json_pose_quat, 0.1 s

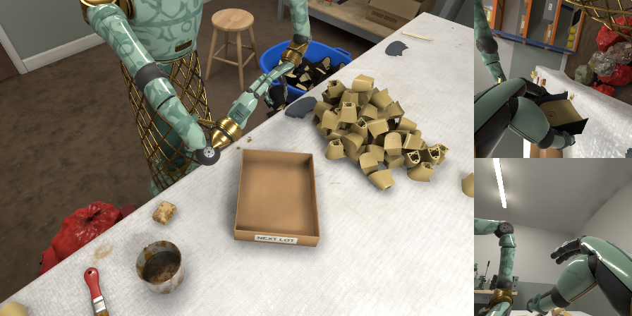R 436 -12 247, -41 89 -18, 43 36 83, 68, tips 13 -1 104, 18 80 105, 3 80 105. L 376 152 88, 41 -28 -87, 29 94 -16, 38, tips 13 -9 105, 18 -60 105, 4 -58 105. Camera 852 -473 716, -47 45 -76, 69 72 0
{"right": {"position": [0.436, -0.012, 0.247], "rotation": [0.305, -0.054, -0.768, -0.561], "gripper": 0.068, "thumb": [0.013, -0.001, 0.104], "index": [0.018, 0.080, 0.105], "middle": [0.003, 0.080, 0.105]}, "left": {"position": [0.376, 0.152, 0.088], "rotation": [0.228, 0.126, 0.959, -0.115], "gripper": 0.038, "thumb": [0.013, -0.009, 0.105], "index": [0.018, -0.060, 0.105], "middle": [0.004, -0.058, 0.105]}}

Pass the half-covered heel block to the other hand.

{"left": {"position": [0.376, 0.141, 0.119], "rotation": [0.236, 0.163, 0.940, -0.184], "gripper": 0.023, "thumb": [0.013, -0.017, 0.104], "index": [0.018, -0.055, 0.104], "middle": [0.004, -0.055, 0.104]}}
